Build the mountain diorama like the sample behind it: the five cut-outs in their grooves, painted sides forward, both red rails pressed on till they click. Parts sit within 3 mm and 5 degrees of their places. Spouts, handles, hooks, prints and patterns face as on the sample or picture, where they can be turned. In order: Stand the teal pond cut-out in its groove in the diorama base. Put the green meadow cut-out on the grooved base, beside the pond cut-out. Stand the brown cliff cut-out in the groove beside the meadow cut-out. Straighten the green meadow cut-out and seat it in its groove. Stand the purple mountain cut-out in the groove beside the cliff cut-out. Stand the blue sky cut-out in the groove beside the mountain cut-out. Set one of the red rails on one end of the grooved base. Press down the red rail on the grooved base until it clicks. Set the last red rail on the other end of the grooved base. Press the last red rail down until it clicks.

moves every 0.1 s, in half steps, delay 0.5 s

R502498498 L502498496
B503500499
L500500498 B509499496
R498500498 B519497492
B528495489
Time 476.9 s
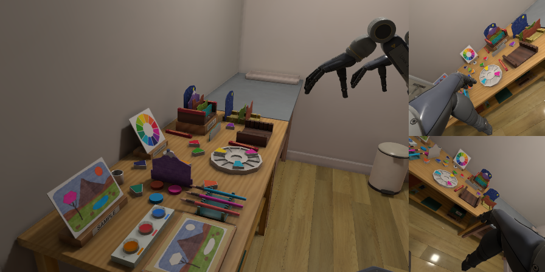C525 R673581564500600500408500540096t515488623i521606624m504606625r487607622l472604602e727593528 L603571501500600500592500460096t515512623i521394624m504394625r487393622l472396602e678574477

B537493486
B543492482
B549491480
B553491478
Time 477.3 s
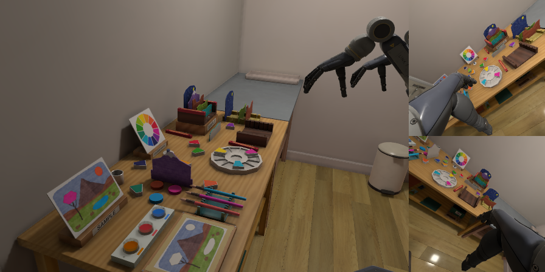C525 R672580566500600500409500541096t515488623i521606624m504606625r487607622l472604602e725593530 L601570503500600500591500459096t515512623i521394624m504394625r487393622l472396602e674574480

B556490477
B556490477
B555490478
B553491478
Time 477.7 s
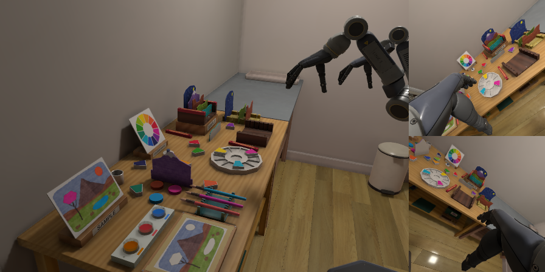C525 R660581579500600500411500546096t515488623i521606624m504606625r487607622l472604602e713593540 L587571520500600500589500455096t515512623i521394624m504394625r487393622l472396602e660574492

B550492479
B545492482
B538493485
B530495488
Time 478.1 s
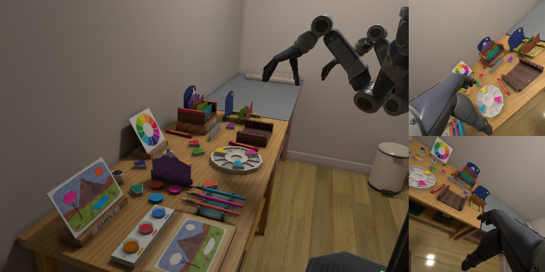C525 R648581597500600500414500552096t515488623i521606624m504606625r487607622l472604602e697593554 L570571543500600500586500449096t515512623i521394624m504394625r487393622l472396602e641574510

B522497491
B513498495
hold
hold
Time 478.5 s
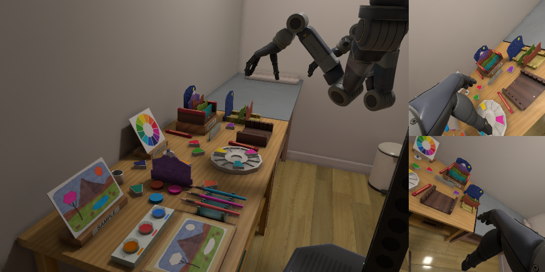C525 R638581612500600500417500556096t515488623i521606624m504606625r487607622l472604602e685593566 L558571563500600500583499444096t515512623i521394624m504394625r487393622l472396602e627574526

B500500500
R500506498e504506504 L500506498
R496520502e502518504 L496520502e498516502
R496534502e502532502 L496534502e498532502
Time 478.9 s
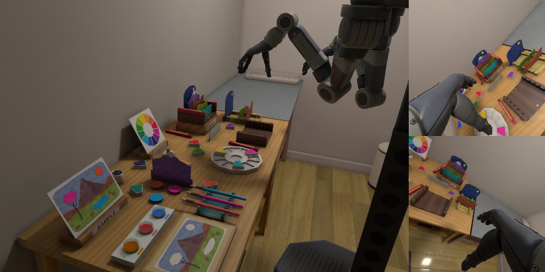C525 R635581617500600500418500558096t515488623i521606624m504606625r487607622l472604602e682593570 L554571569500600500582499442096t515512623i521394624m504394625r487393622l472396602e623574531

R500544498e491542489 L500544498e500542498
R505552494e473546469 L503552494e503550492
R503546494e484544482 L503546494e500546496
R500542496e496542496 L502540496e498542498
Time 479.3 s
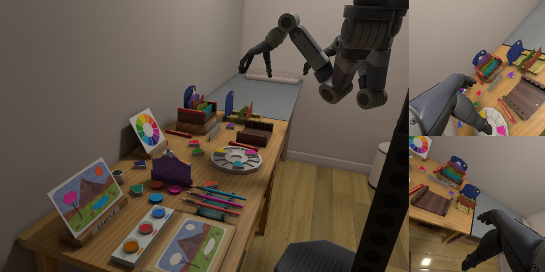C525 R636583617500600500418500558096t515488623i521606624m504606625r487607622l472604602e682595570 L555573569500600500582500442096t515512623i521394624m504394625r487393622l472396602e623576531

R500540498e502540500 L500538498e498540502
R502540498e504540504 L500538498e500538502
R500538496e505542507 L500538498e500540502
R500538496e504542504 L502540498e500540502
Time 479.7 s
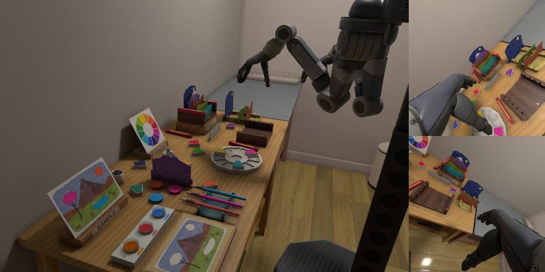C525 R636593617500600500418500558096t515488623i521606624m504606625r487607622l472604602e678605566 L554583569500600500582500442096t515512623i521394624m504394625r487393622l472396602e623586529

R500540496e502542500 L500540496e500542500
R502536498e513540513 L500536496e498538504
R502524498e529534533 L500524498e497528510
hold
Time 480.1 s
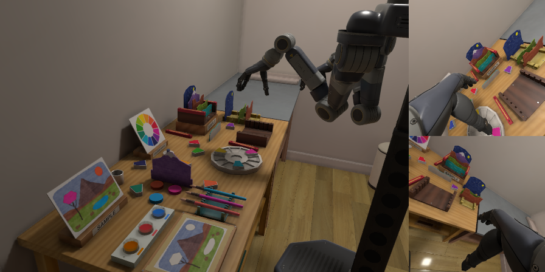C525 R636602617500600500418500558096t515488623i521606624m504606625r487607622l472604602e678614566 L554592569500600500582500442096t515512623i521394624m504394625r487393622l472396602e623595530

hold
hold
hold
hold
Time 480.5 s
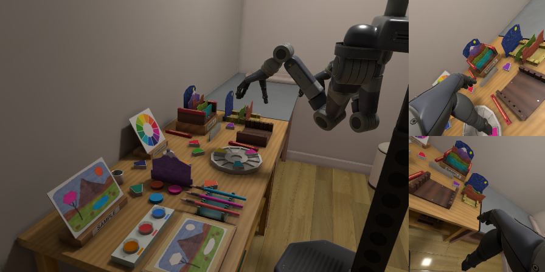C525 R636610617500600500418500558096t515488623i521606624m504606625r487607622l472604602e681622570 L554600569500600500582500442096t515512623i521394624m504394625r487393622l472396602e623603530

hold
R500500498 Lr500503501
Li501500500m501500500r500525500l501510505
Li502500500m502500500r501555484l504540505
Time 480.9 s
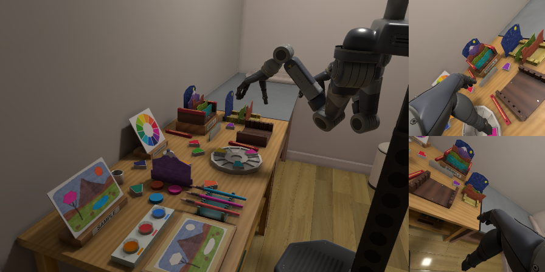C525 R636610617500600500418500558096t515488623i521606624m504606625r487607622l472604602e682622570 L554600569500600500582500442096t515512623i521394624m504394625r487393622l472396602e623603531

Lr502560458l507563484
Li502500500r502540445l506553458
Lr501515460l503526456
Lr501502483l501504471
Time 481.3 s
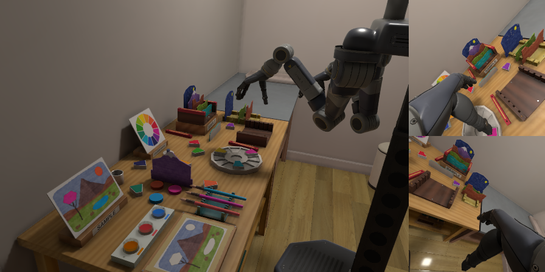C525 R636610617500600500418500558096t515488623i521606624m504606625r487607622l472604602e682622570 L555600569500600500582500442096t515512623i521394624m504394625r487399623l472397603e623603531

Lr501500496
L498500498t500495501i500508501m500505500l500500495
L491508505498498502500t500488501i500515501m500512500l500500498
L480520516495496506500i500514501m500512500
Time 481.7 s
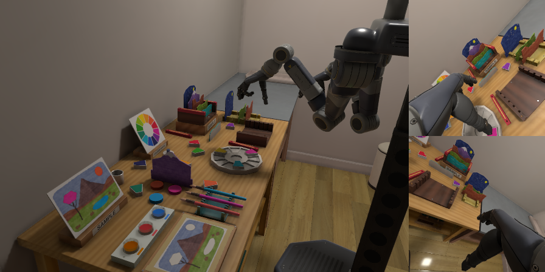C525 R636610617500600500418500558096t515488623i521606624m504606625r487607622l472604602e682622570 L555600569500600500582500442096t515512623i524395624m506394625r489460571l479462571e623603531

L462536532493492511500t500487500i500511500m500512500
L449548545490488515500t500487500i500511500m500512500
L440556552488486517500t500486500i500511500m500512500
L436560558488484517500t500486500i500511500m500512500
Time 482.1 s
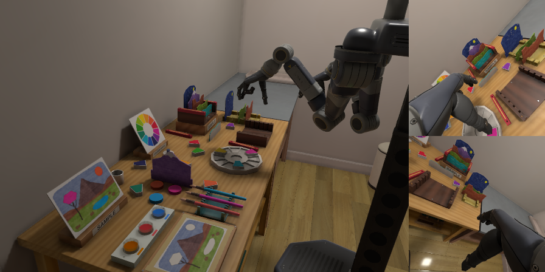C525 R636610617500600500418500558096t515488623i521606624m504606625r487607622l472604602e682622570 L554601570500600499582500443092t515507624i524403626m506399625r490460567l478461560e623603531

L434562558488484519500t500488500i500512500m500512500
L436562558488486519500t500490500i500512500m500512500
L436562558488486519500t500491500i500513500m500512500
L436562558488486519500t500491500i500506500m500512500
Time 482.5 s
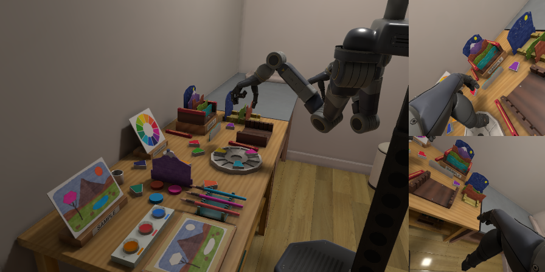C525 R636610617500600500418500558096t515488623i521606624m504606625r487607622l472604602e682622570 L543610579491599491586503449060t515491624i524418626m506414625r490460567l478461560e620604530

L443560550490486517500t500491500i500506500m500505500
L452556541492488515500t500495500i500504500m500505500
L469546525497494510500t500496500m500503500
L487536511499498506500t500499499i500502499m500502499
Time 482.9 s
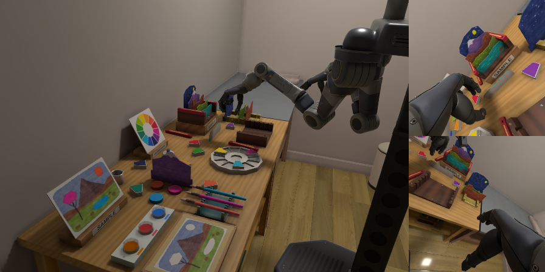C525 R636610617500600500418500558096t515488623i521606624m504606625r487607622l472604602e682622570 L529624591480596479591510459033t515478624i524432626m506429625r490460567l478461560e612601534

L496520502t501492498i499505498m500505498r500500498l500500498
L500508498t500499500i500501500m500501500r500500499l501500500
Lt500494498i499503499m500503499r500500498l500500499
Lt500490497i499505499m500505498r500500497l501499498
